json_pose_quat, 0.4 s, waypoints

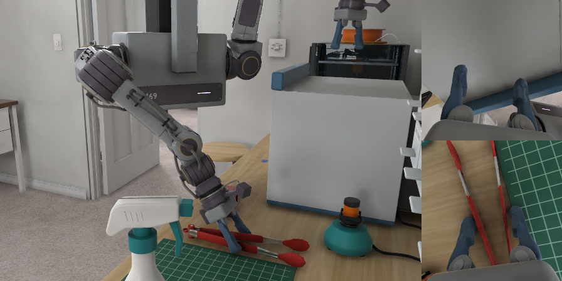R 432 -11 20, 44 36 -82, 65 -76 1, 55. L 290 398 428, 0 0 -100, 0 -100 0, 72. Base. Camera 1077 -416 451, -86 44 -26, 45 89 1
{"right": {"position": [0.432, -0.011, 0.020], "rotation": [0.099, -0.896, -0.329, -0.281], "gripper": 0.055}, "left": {"position": [0.290, 0.398, 0.428], "rotation": [0.000, 1.000, 0.000, 0.000], "gripper": 0.072}, "base": [0.000, 0.000, 0.000]}

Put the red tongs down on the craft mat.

{"right": {"position": [0.429, -0.013, 0.047]}}
